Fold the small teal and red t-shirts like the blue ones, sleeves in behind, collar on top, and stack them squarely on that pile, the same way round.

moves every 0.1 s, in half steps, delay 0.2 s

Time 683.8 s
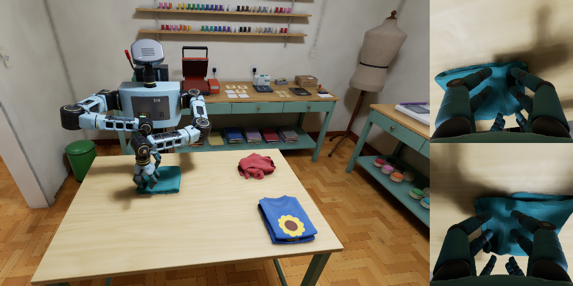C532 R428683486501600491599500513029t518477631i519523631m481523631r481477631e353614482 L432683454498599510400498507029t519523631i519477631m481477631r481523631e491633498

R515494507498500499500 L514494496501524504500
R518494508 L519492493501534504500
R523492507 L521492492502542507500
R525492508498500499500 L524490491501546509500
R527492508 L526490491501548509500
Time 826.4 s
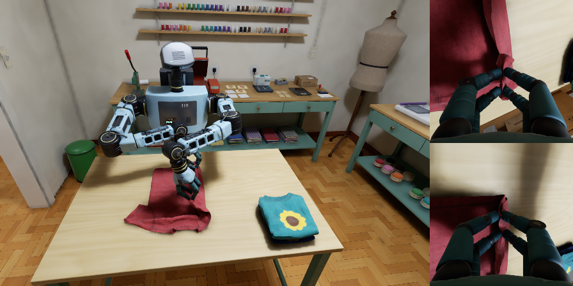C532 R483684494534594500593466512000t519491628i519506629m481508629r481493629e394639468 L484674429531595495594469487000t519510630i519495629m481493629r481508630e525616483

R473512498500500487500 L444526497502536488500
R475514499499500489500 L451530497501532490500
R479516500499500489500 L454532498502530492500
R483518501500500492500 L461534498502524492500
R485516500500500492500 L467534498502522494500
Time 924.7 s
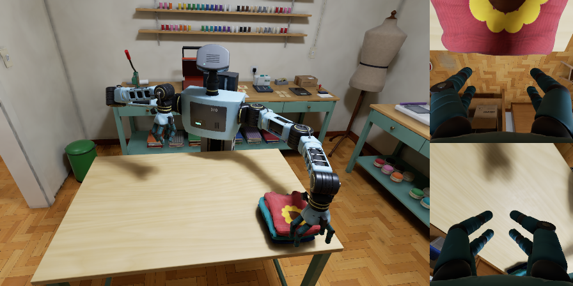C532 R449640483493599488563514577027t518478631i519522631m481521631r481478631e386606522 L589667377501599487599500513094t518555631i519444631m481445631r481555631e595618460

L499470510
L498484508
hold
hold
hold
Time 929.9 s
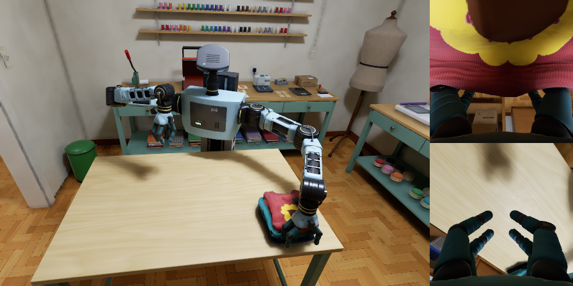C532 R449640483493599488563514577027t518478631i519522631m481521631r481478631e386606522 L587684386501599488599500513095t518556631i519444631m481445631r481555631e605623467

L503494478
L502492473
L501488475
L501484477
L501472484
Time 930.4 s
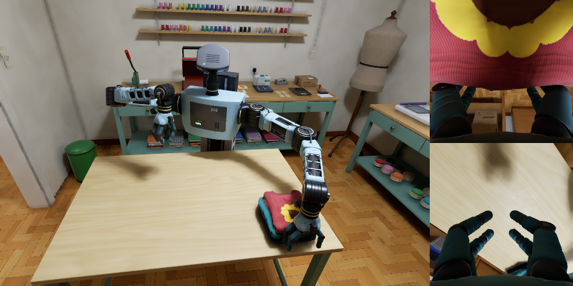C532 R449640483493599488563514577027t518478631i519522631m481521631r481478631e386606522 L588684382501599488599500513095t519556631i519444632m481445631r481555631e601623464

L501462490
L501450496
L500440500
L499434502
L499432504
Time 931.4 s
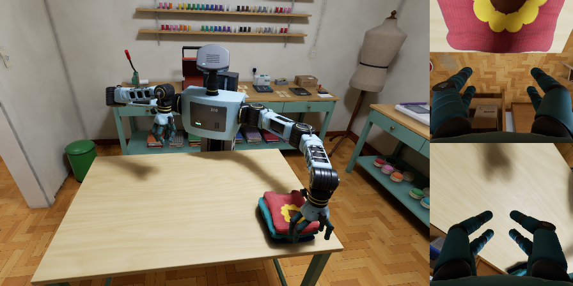C532 R449640483493599488563514577027t518478631i519522631m481521631r481478631e386606522 L588665379502599488599500513095t519556631i519444632m481445631r481555631e597617462

L498476512
hold
hold
hold
hold
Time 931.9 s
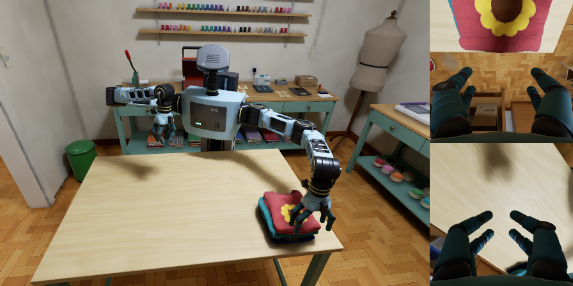C532 R449640483493599488563514577027t518478631i519522631m481521631r481478631e386606522 L588658381502599488599500513095t519556631i519444632m481445631r481555631e599614463

Rt500488500i500512500m500513500r500488500 L498494506
Rt500476500i500524500m500525500r500476500 L497488510
Rt500468500i500533500m500533500r500467500 L497478516
L497468524
L492458537
Ri500506499 L491450548
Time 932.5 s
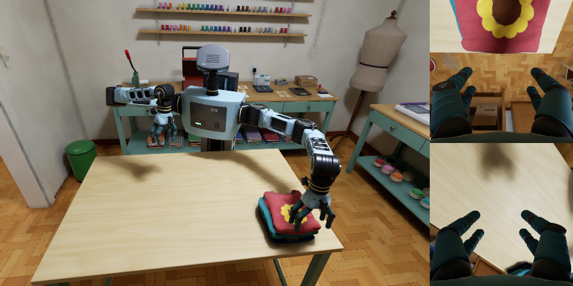C532 R449640483493599488563514577076t518452632i519545632m481546632r481455632e386606522 L588656382502599488599500513095t519556631i519444632m481445631r481555631e600614464

Rr500498500 L489448562
L488450572
L486456584
L485460594
L484466604
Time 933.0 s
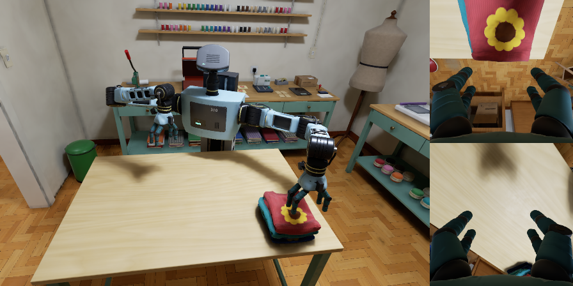C532 R449640483493599488563514577094t518445631i519555631m481555631r481445631e386606522 L586646393502599487599500513095t519556631i519444632m481445631r481555631e606613470

L482470610
L482476612
L482482612
L482486610
L481490607
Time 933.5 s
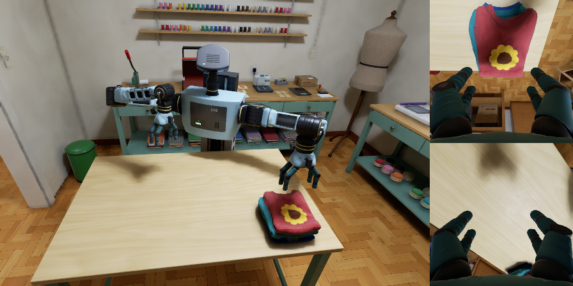C532 R449640483493599488563514577094t518445631i519555631m481555631r481445631e386606522 L583640415502599487599500513095t519556631i519444632m481445631r481555631e616615482

L482492605
L482494603
L482496603
L483496602
L483498600
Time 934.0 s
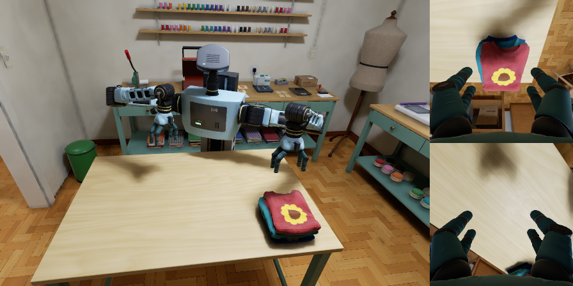C532 R449640483493599488563514577094t518445631i519555631m481555631r481445631e386606522 L580638436502599487599500513095t519556631i519444632m481445631r481555631e622619494

L482496597e514510550
L483498593e512504550
Re500500500 L484498585e508498549
L486500571e506498540
L488500557e504498533
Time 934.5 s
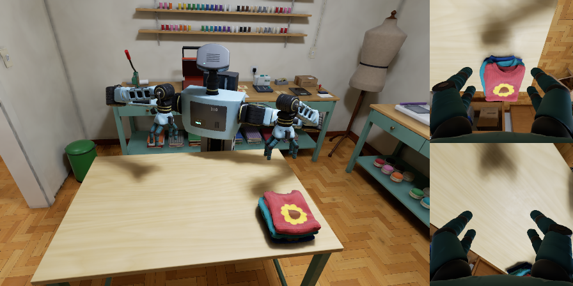C532 R449640483493599488563514577094t518445631i519555631m481555631r481445631e386605522 L576637456502599487599500513095t519556631i519444632m481445631r481555631e625622505

L492498539
L495498528
hold
hold
hold
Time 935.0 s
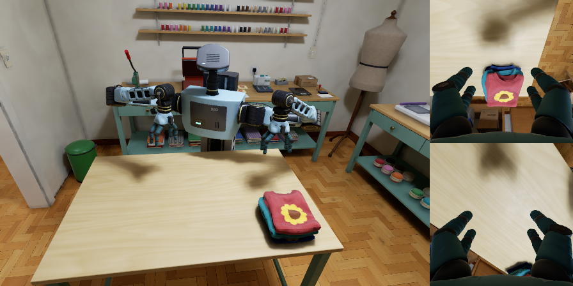C532 R449640483493599488563514577094t518445631i519555631m481555631r481445631e386605522 L575637466502599487599500513095t519556631i519444632m481445631r481555631e626622512

hold
hold
hold
R497500503 L499500502
hold
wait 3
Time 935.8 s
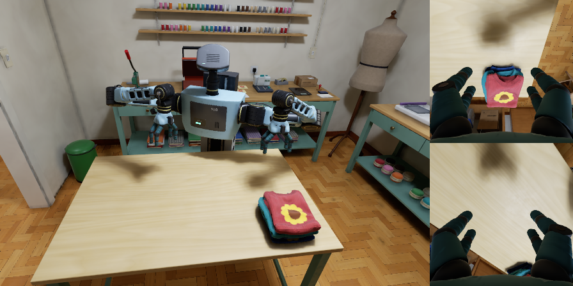C532 R448640483493599488563514577094t518445631i519555631m481555631r481445631e386606522 L575638466502599488599500513095t519556631i519444632m481445631r481555631e626622512

hold
hold
hold
hold
hold
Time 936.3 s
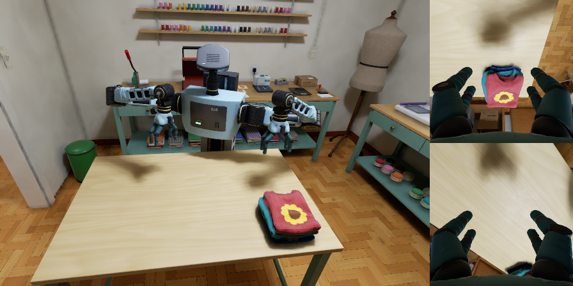C532 R448640483493599488563514577094t518445631i519555631m481555631r481445631e386606522 L575638466502599488599500513095t519556631i519444632m481445631r481555631e626622512

hold
hold
hold
hold
hold
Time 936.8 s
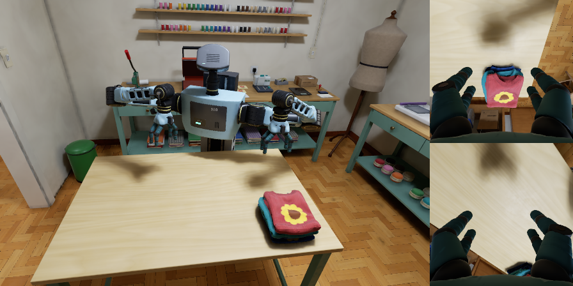C532 R448640483493599488563514577094t518445631i519555631m481555631r481445631e386606522 L575638466502599488599500513095t519556631i519444632m481445631r481555631e626622512

done
